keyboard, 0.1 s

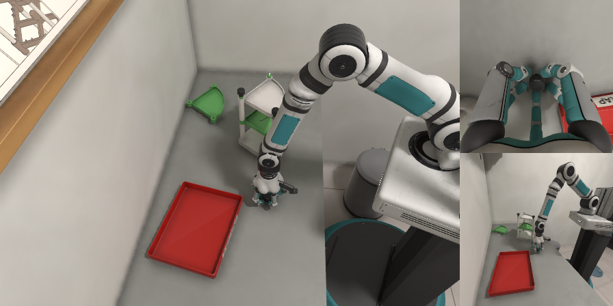R 83 1086 690, 0 100 0, -100 0 -3, 37, tips 0 -27 146, 25 -8 146, 15 22 146, -16 21 147, -25 -8 146. Base. Camera 1110, -4 77 64, 100 5 0

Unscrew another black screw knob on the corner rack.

> r12 z4
